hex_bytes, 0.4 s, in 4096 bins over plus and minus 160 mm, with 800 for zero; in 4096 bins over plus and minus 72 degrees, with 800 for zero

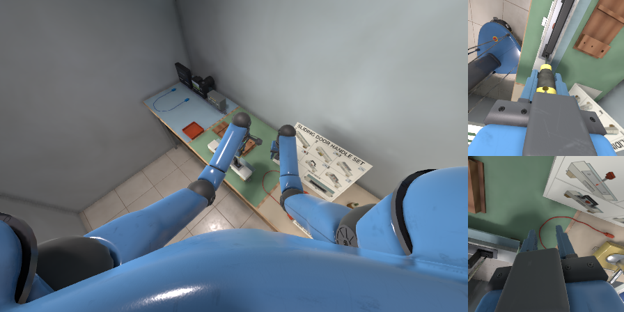R 248 791 470, 0 100 0, 97 0 -23, 40. L 31 690 445, 0 100 0, 56 0 83, 33. Base. Camera 1684, 0 86 52, 100 0 0

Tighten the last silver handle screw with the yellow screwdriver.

8008008008008008009278077F78007FE800BC1C20800800800
